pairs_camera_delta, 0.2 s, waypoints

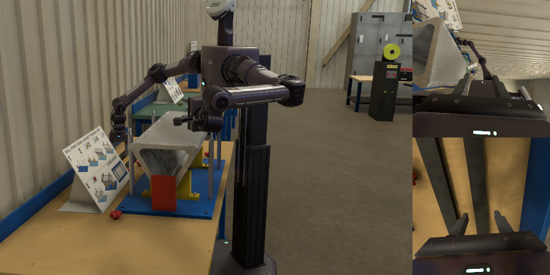R -496 89 2263, -2 96 27, -99 -5 11, 60. L -73 -104 1406, -42 -26 87, 2 -96 -28, 52. Base. Camera 715, 2 -96 -27

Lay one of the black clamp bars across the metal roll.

R: position x=+0 y=+21 z=+6 rotation rx=-0.4 ry=-0.5 rz=-0.1 | L: position x=+0 y=+0 z=+0 rotation rx=+0.0 ry=+0.0 rz=+0.2 | base forward=+0 left=+0 turn_left=+0.0
